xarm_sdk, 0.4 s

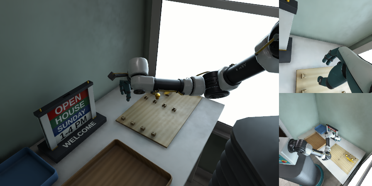R 404 -531 147, 0 0 -100, 28 -96 0, 42, tips 15 19 125, 24 76 126, 7 76 125, -10 40 66, -22 39 59. Base. Camera 438 218 698, -11 -81 -58, -99 11 3
arm.set_servo_cartesian([404.2, -531.1, 147.3, -179.9, -0.3, 16.1])
arm.set_gripper_position(372)
arm.move_thumb(15.4, 18.6, 124.6)
arm.move_index(23.7, 75.6, 125.5)
arm.move_middle(6.6, 75.6, 125.4)
arm.move_ring(-9.6, 39.9, 65.7)
arm.move_little(-21.6, 39.3, 59.3)
base.move(0.0, 0.0, 0.0)

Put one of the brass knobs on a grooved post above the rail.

arm.set_servo_cartesian([333.6, -592.1, 128.3, -179.8, -0.4, 0.7])
arm.set_gripper_position(370)
arm.move_thumb(15.3, 18.8, 124.6)
arm.move_index(23.7, 76.3, 125.5)
arm.move_middle(6.6, 75.4, 125.3)
arm.move_ring(-9.6, 39.9, 65.3)
arm.move_little(-21.4, 39.2, 59.2)
base.move(0.1, 0.1, 0.0)
